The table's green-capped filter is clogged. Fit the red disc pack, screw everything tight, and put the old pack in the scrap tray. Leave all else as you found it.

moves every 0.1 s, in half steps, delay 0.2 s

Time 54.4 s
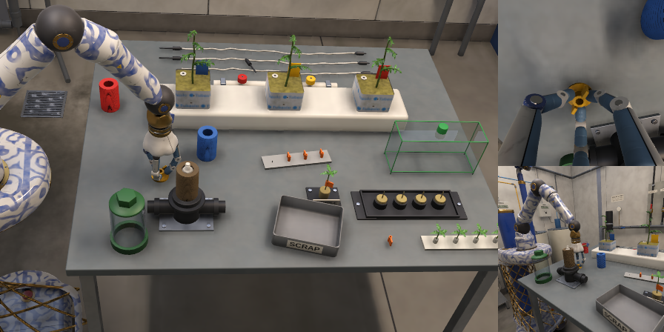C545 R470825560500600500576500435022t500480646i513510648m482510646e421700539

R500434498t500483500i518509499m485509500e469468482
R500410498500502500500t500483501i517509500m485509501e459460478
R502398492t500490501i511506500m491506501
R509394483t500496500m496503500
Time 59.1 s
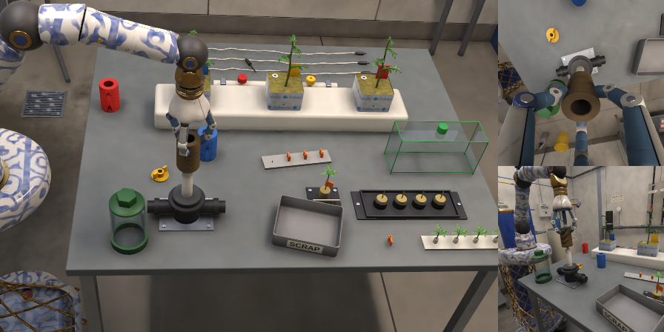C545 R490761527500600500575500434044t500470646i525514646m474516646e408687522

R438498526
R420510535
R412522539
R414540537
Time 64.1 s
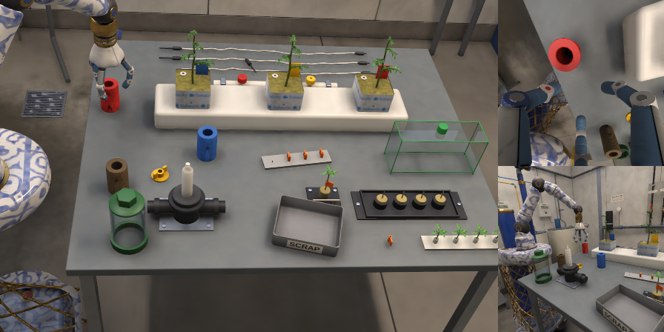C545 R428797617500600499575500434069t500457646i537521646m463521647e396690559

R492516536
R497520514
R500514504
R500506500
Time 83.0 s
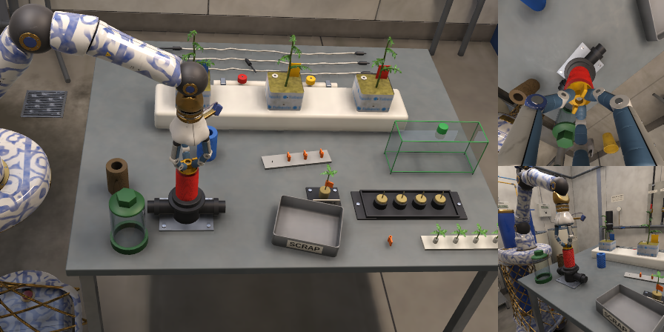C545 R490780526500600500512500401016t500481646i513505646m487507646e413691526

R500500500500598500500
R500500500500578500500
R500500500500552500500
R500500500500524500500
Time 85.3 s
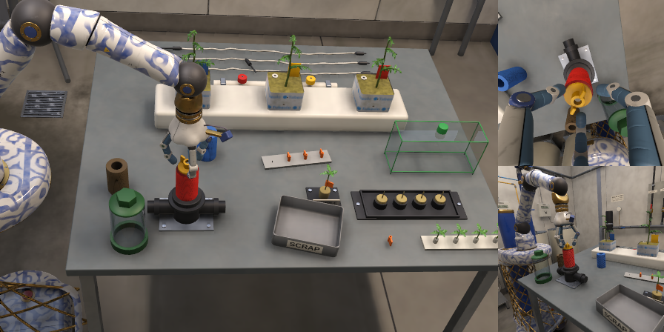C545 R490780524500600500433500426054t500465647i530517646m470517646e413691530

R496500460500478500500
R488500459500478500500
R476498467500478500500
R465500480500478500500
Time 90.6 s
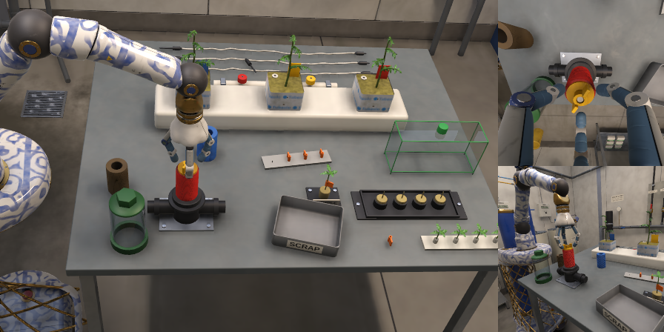C545 R490781527500600500591500459054t500464647i530517646m470517646e413691520

Rt500504500i496498500m504498500
Rt500504500i496498500m504498500
Rt500504500m504498500
Rt500504500i496498500m504498500
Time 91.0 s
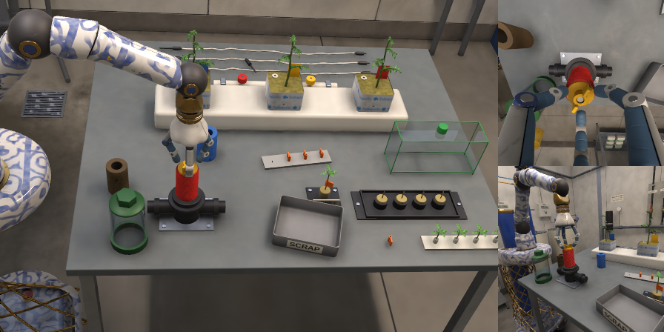C545 R490781527500600500591500459043t500471646i526515646m475515646e413691520

Rt500504500i497498500m504498500
Rt500504500i497498500m504497500
Rt500504500i497498500m504497500
Rt500504500i497498500m504497500
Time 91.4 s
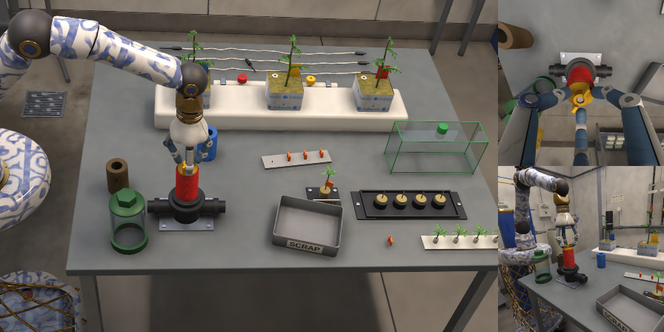C545 R490781527500600500591500459033t500476646i522513646m479512646e413691520

Rt500504500i496498500m504498500
Rt500504500i496498500m504498500
Rt500499500i496498500m504498500
Ri496498500m504497500
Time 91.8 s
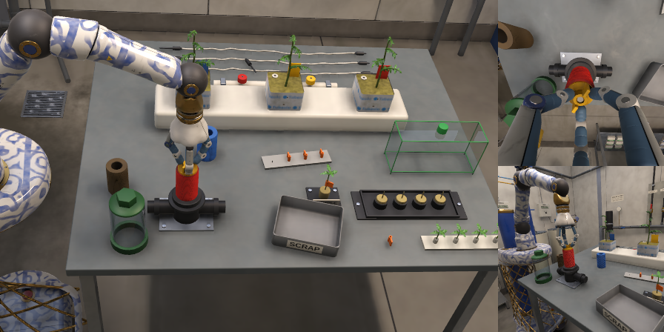C545 R490781527500600500591500459023t500481646i518510646m484509646e413691520

Ri496498500m500499500
Ri496497500
Rt500504499i495497498m506496497
Rt500511496i487492492m515491492
Rt500517492i480488486m523487486
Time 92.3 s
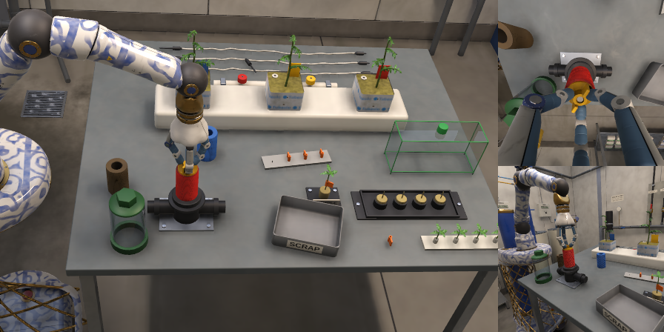C545 R490781527500600500591500459018t500481646i514508647m486508647e413691520

R498500502500502500500t500513493i482490488m519489488
R498498502500516500500i483490489
R500498500500532500500t500512494
R500498500500556500500t500514493i480489487m521487486
R500498502500578498500t500517492i478488485m523486484e498498508
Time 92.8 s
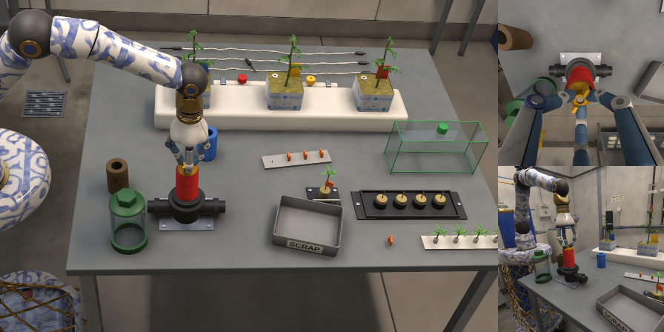C545 R490782527500600500588500452016t500482645i513507646m488508646e413691521

R500498502500588498500t500513494i482491489m518489489
R500498502502588498500i481491489m519488488
R500498502502580500500t500512494i482493489m517487488
R500498502500570500500t500514493i479492487m519485486
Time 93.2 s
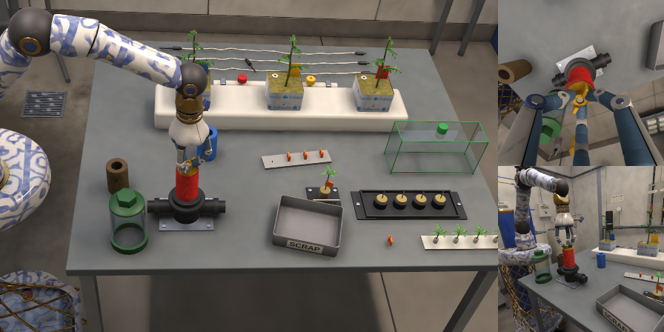C545 R490782526500600500550500413015t500482645i514506646m489509646e413691523

R500498502500564500500t500516492i476491485m521483484
R500498502500558498500t500518491i474490483m523481482
R502498504500554498500m521480482
R502496502500550500500i473491483m520478483
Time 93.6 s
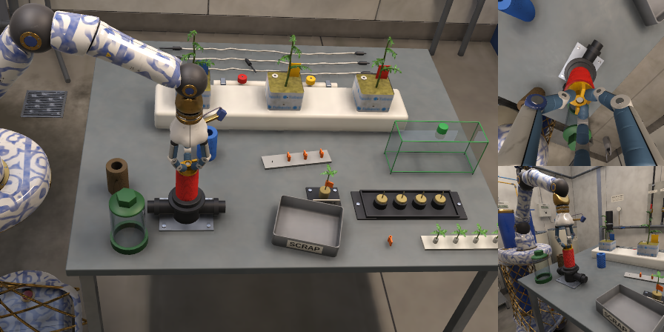C545 R490782526500600500502500400015t500483645i514506646m491511646e413691526

R504496502500546500500m518477483
R504496502500540498500
R502496502500534498500t501517490i473493483m517475482
R502496504500530500500t501518490m516474482
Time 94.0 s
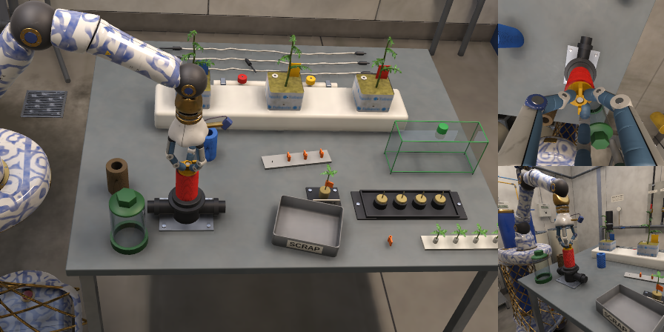C545 R489782526500600500468500405014t500483645i514505646m492512645e413691528

R502496504500520500500t501518490i472494483m515472483
hold
Rt501518490i472495483m513471482
Rt501518490i472496483m513470482
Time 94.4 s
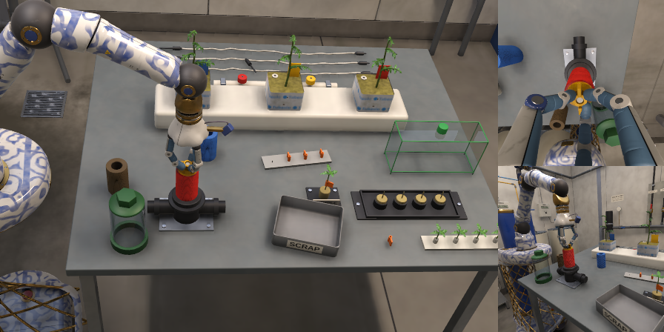C545 R489782526500600500452500412014t500483645i513505645m493513645e413691529

R504496504500500500500t501514493i480493488m512477487
R504496504498488500500t500505498i492499497m505493497
R502496504498476500500t500499500i501500500m500501500
R502496502500470500500t500499500i501500500m499500500
R502496500500468500500t500498500i501500499m499500499
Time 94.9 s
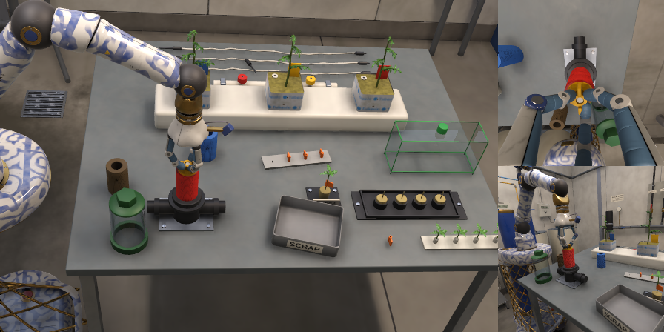C545 R490782527500600500458500409016t500483645i514506646m492514646e413691528

R502496500500466500500t500497500i501500499m499500499
R500492502500466500500t500494500i506503499m495502499
R500474500500466500500t500488501i511507501m485504500
R496456498500466500500t500483501i514510501m478505500
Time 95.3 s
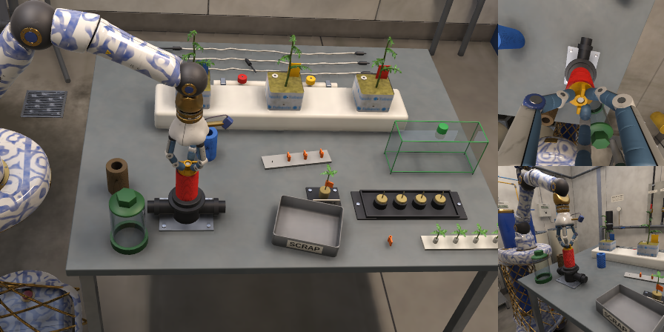C545 R490781527500600500483500401024t500479645i517507645m488516646e413691527

R488456491500458500500i511509501m484503501
R475470484500446500500t500495500
R461484474500428500500t500499500
R450492467500414500500m499499500
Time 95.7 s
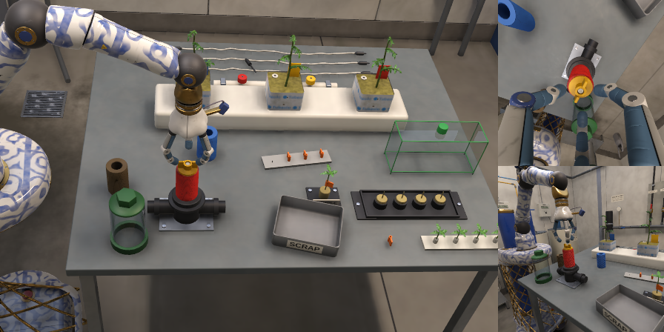C545 R488773526500600500509500400056t500463646i530517647m470519646e409688525

R446498463500408500500
R446500463500406502500
R446504465498406502500
R446508465498406502500
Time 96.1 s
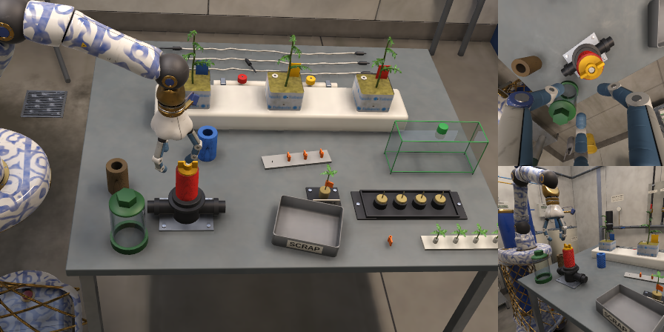C545 R478772519501600501566500425057t500463646i532518647m468518647e399682520

R446508465500406502500
R446510463500406502500
R446510465500408502500
R448508467500410502500
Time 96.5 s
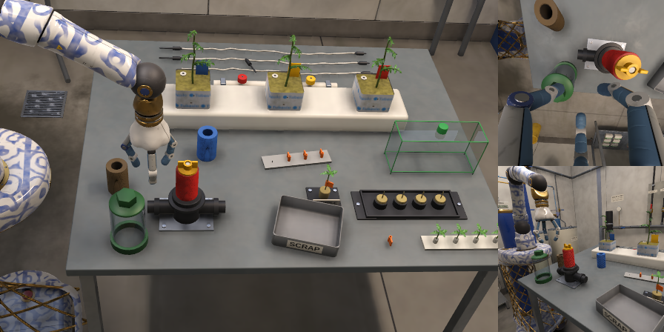C545 R467773511500600500599500483058t500463646i532518647m468518647e390679517

R459506474500428500500
R473504482500452500500
R486502491498476502500
hold
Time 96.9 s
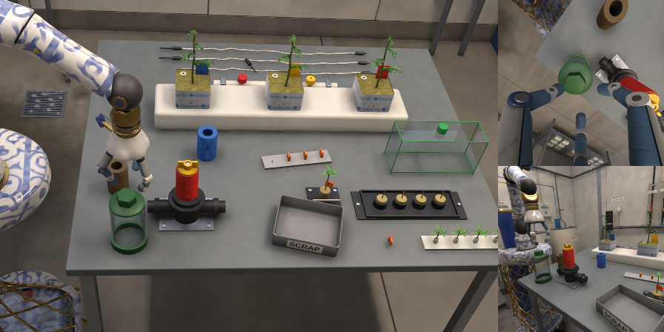C545 R457775505501600501592499539058t500463646i532518647m468518647e384677516

hold
hold
R498522498500508500500
R498544498500512500500
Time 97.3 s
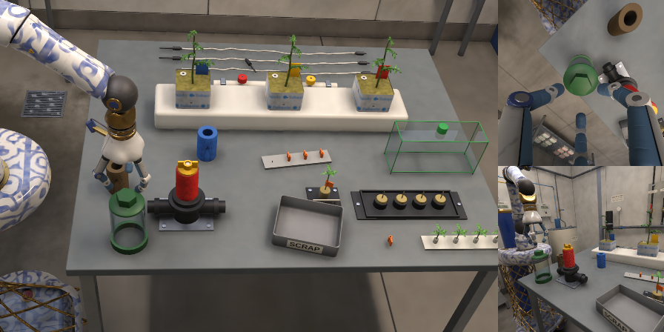C545 R456775504500600500589500545058t500463646i532518647m468518647e384677516

R498550498500510500500
R500542500500506500500
R498536500
R500532500
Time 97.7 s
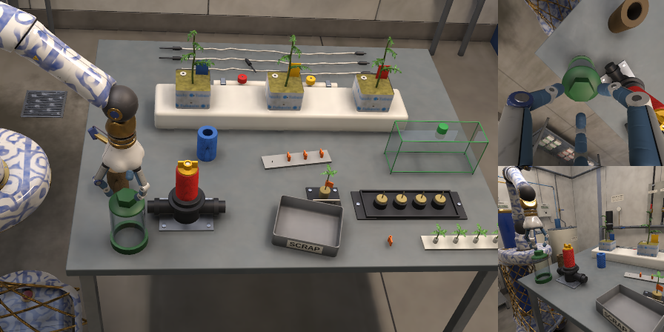C545 R455785504499600500592500539058t500463646i532518647m468518647e388678515

R500520500
hold
hold
hold
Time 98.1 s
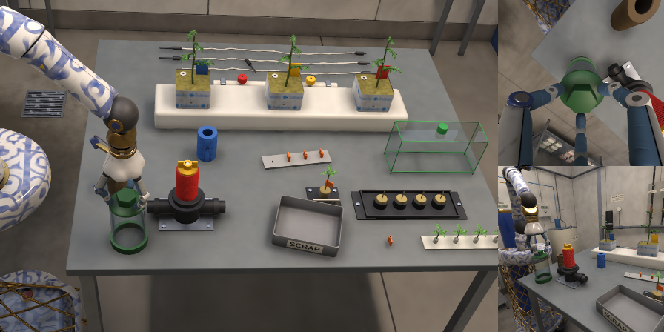C545 R455789504499600500592501539058t500463646i532518647m468518647e390679514

Rt500502500i498499500m502499500
Rt500505500i496497500m504498500
Ri496497500m504498500
Rt500505500i496497500m504498500
Rt500505500i495498500m504498500
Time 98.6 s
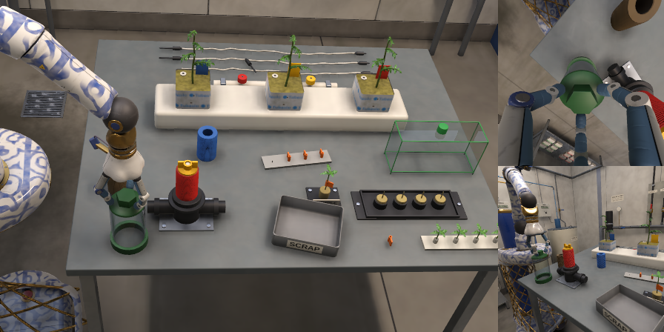C545 R455789504500600500592500539052t500466646i529517647m471517647e390679514

Rt500505500i495498500m504498500
Rt500505500i495498500m504498500
Rt500504500i499500500m504498500
Rt500505500m504498500
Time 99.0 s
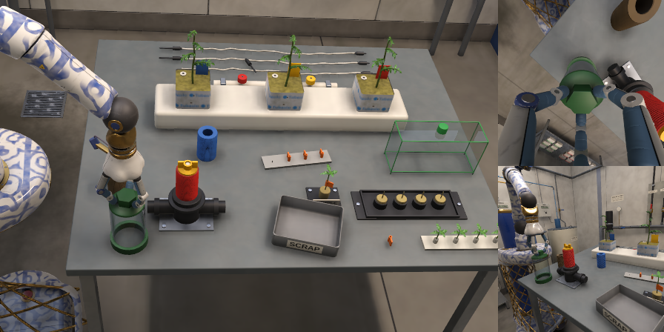C545 R455789504500600500592500539039t500473646i524514647m476514646e390679514

Rt500505498i492495497m507496497
Rt500516493i477486489m520488490
Rt500522489i470482482m527483483
R500496500i471483483m527484484
R500476500500492500500
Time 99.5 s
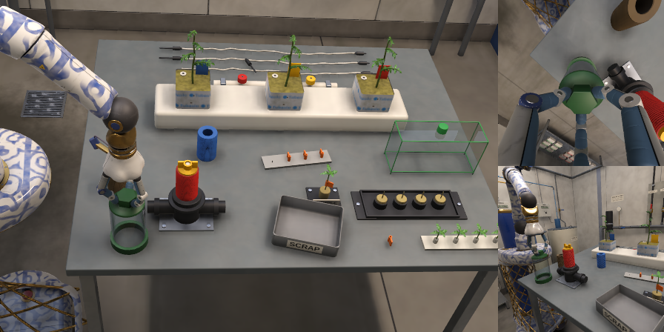C545 R455789504500600500592500539034t500476646i523513646m478513646e390679514

R500450500500478500500
R500424502500454500500i473484484
R504406502500432500500t500522489i471483482m528484483
R510398507500418500500t500525486i468481478m532483479
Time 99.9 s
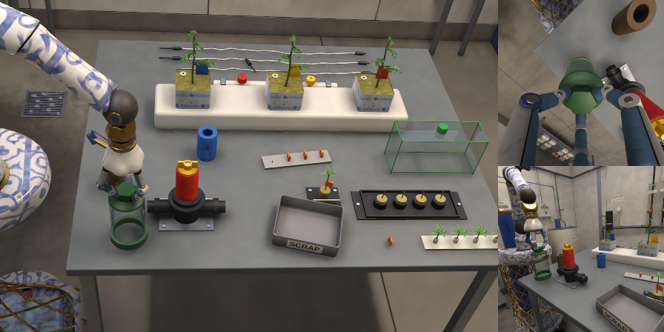C545 R455780504500600500584500555034t500476646i522513646m478513646e385677516

R517396511500412500500t500528485i465479475m535481476
R523396515500410500500t500529484i463478473m536480474
R529396520500408500500
R529398520500408502500
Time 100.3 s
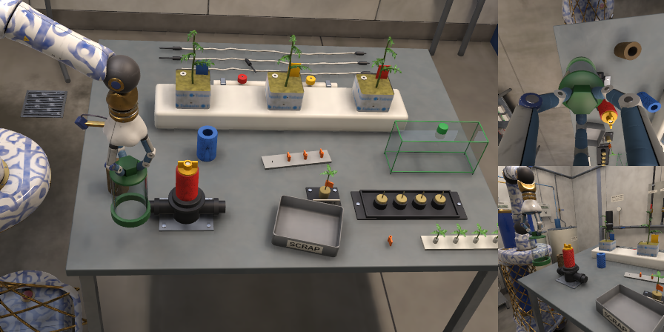C545 R459758506500600500536500593034t500477646i522513646m478513646e380676517

R531402522500410502500
R539422524500414500500
R550442531500416500500e547516483
R566466542500416500500
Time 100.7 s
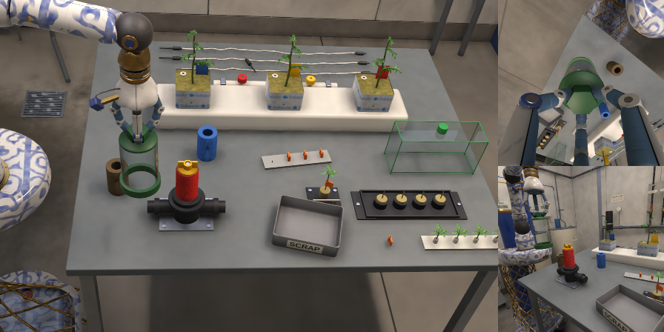C545 R466738511500600500472500596034t500477646i522513646m478513646e384677517

R579484551500414500500
R581496553500416500500
R575500549500424500500
R556504537500442498500
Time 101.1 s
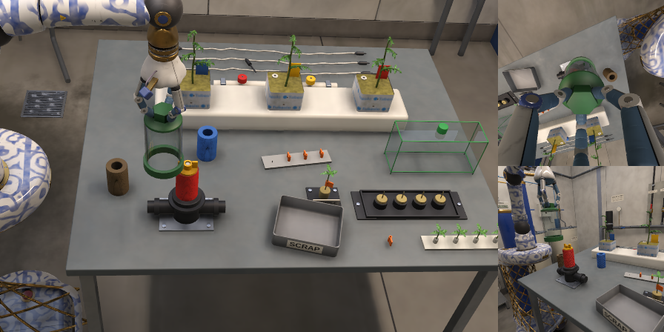C545 R481733521499600500421500562034t500477646i522513646m478513646e401684514

R537512526500462498500
R515526511500482498500
R506542504
R502552500
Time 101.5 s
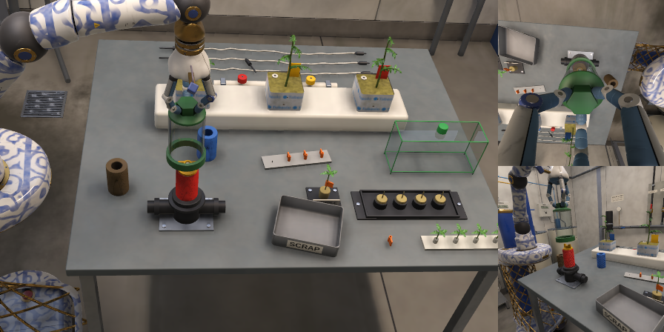C545 R490737527500600500406500535034t500477646i522513646m478513646e411690515

R500560500
R500566498500500500500
R500572498
R500572500
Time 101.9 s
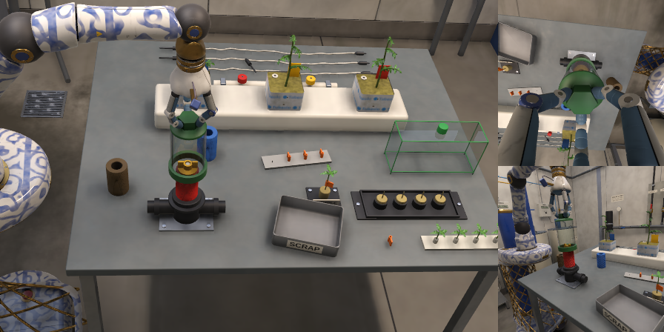C545 R490752527500600500406500534034t500477646i522513646m478513646e410689513

R498566500
R498548500
R500530500
R500514500
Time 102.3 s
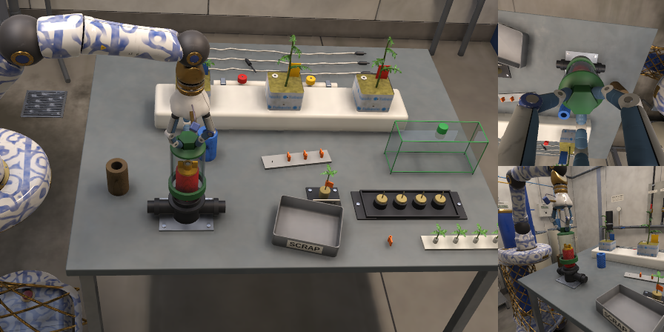C545 R490764527500600500406500534034t500477646i522513646m478513646e411690512

hold
hold
hold
hold
hold
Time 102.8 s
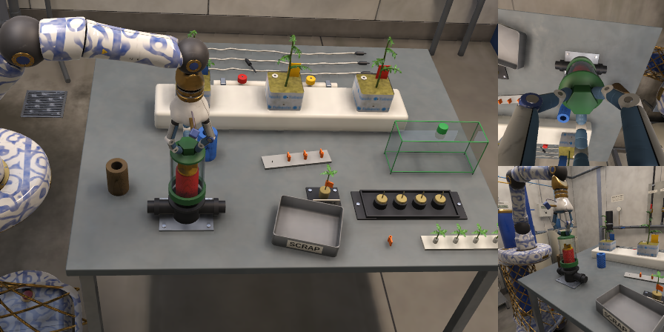C545 R490766527500600500406500534034t500477646i522513646m478513646e411690512

R500504498
R500510498
R500510498
R500510500
R500510500
R500508500
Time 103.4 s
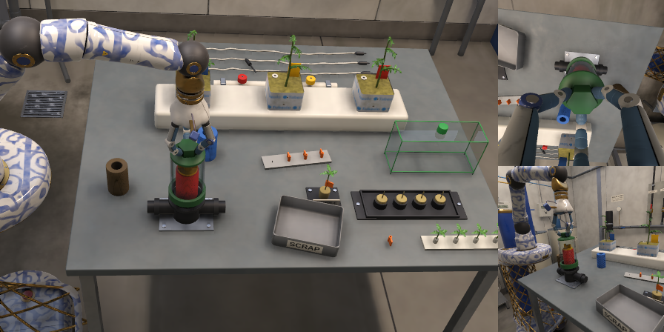C545 R490768527500600500406500534034t500477646i522513646m478513646e411690512

R500504500
hold
R500502498
hold
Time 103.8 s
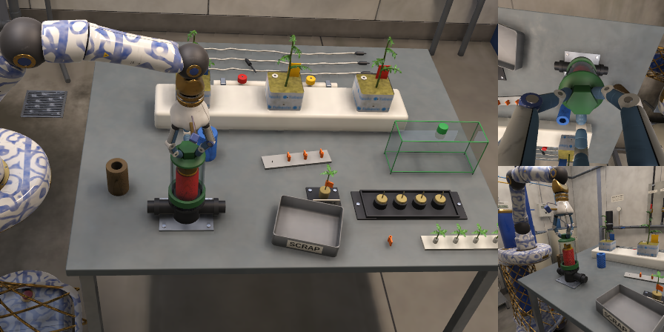C545 R490769527500600500406500534034t500477646i522513646m478513646e412691512

R500502498500502500500
R500502498500516500500
R500502498500534500500
R500502498500566500500
R500502498500596498500
R500502498500610498500
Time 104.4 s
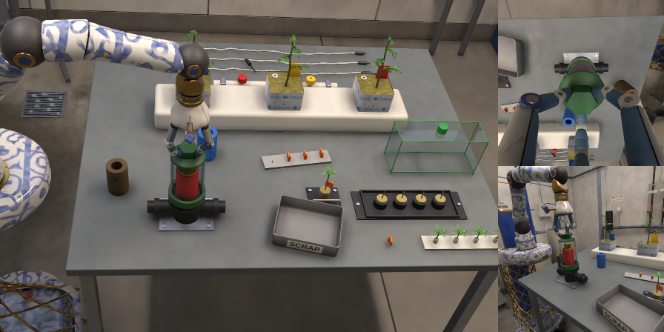C545 R490769527500600500418500557034t500477646i522513646m478513646e412690513

R500502500500612500500
R500502500500614500500
R500502500500612500500
R500502500500612498500
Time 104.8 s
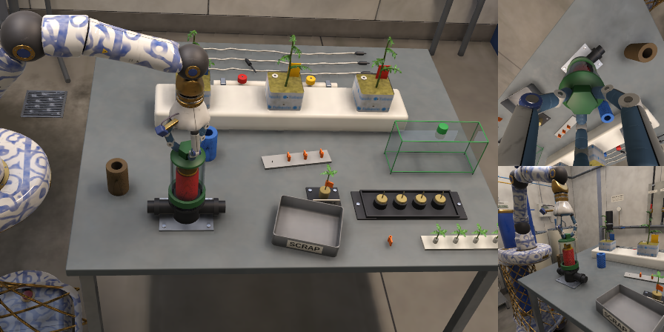C545 R490770527500600500484500599034t500477646i523513646m479514646e411689517

R502502500500612498500
R502500500500612500500i462480473
R502500500500612500500
R502502500500612498500
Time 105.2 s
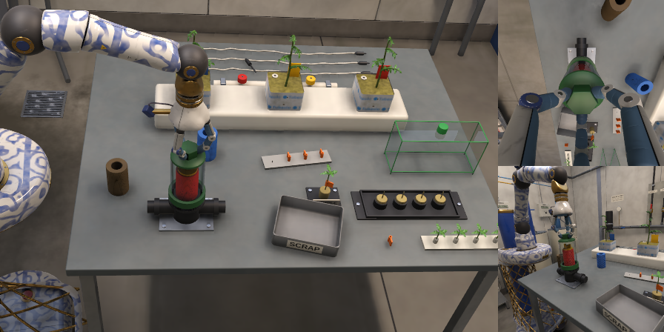C545 R490770526500600500561500579033t500476646i523513646m479513646e411689521

R502500500500612498500
R504500500500612498500
R504500500500610500500
R504500500500612498500
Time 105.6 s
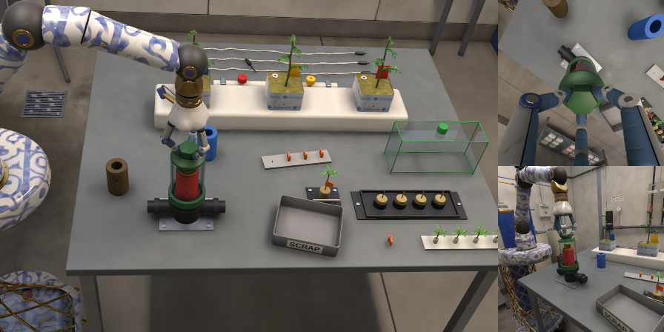C545 R489770527500600500600500510033t500476646i523512646m479513646e410689525

R504500500500612498500
R504500500500612498500
R504500500500612500500
R504500498500612500500
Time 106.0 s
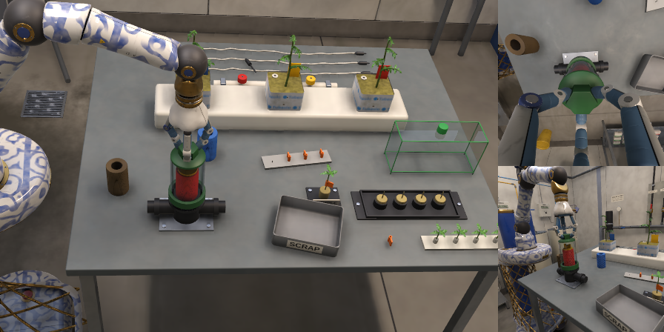C545 R489770527500600500576500435033t500476646i523513646m479513646e410689528

R504500498500612498500
R504500498500612498500
R504500498500610500500
R504500498500612500500
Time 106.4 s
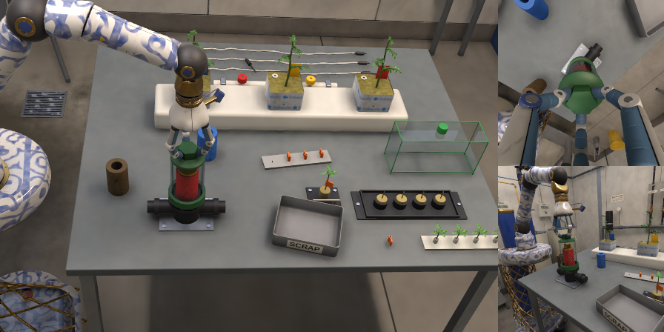C545 R490770527500600500504500400033t500476646i522513646m479513646e410689532

R502500498500606500500
R502500498500590500500
R502500498500566500500
R502500498498538498500
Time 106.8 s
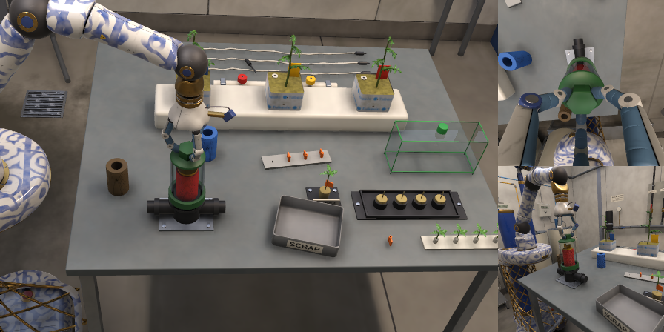C545 R490770527500600500435500424033t500476646i522513646m479513646e411691536

hold
hold
hold
Rt500515493i479489489m520488490
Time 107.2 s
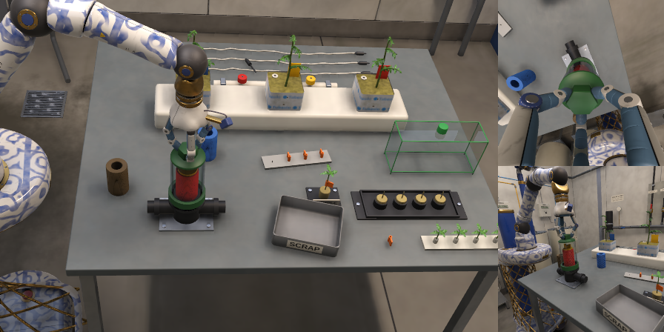C545 R490770527500600500423500436037t500474646i523514647m477514646e410691538

Rt500499500i499500500m501500500
Ri501500500m499500500
Rt500499500i501501500m500501500
Rt500499500i501501500m500501500
Rt500498500i502501500m499501500
Rt500493500i505502500m495503500
Rm494503500
Rm496502500
hold
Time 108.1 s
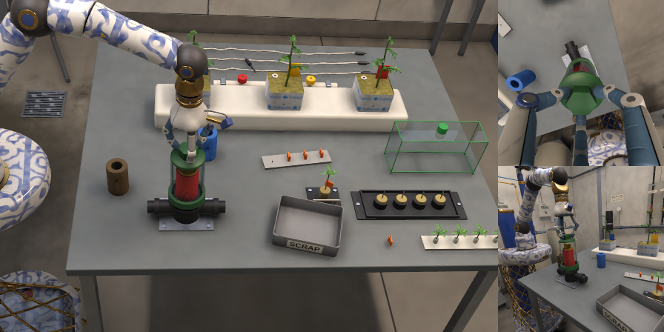C545 R490770527501600500423500436048t500468646i528516647m472517646e410691537

R498498500500492500500
R498496500500476502500
R498496500500450502500
R500498500500418500500
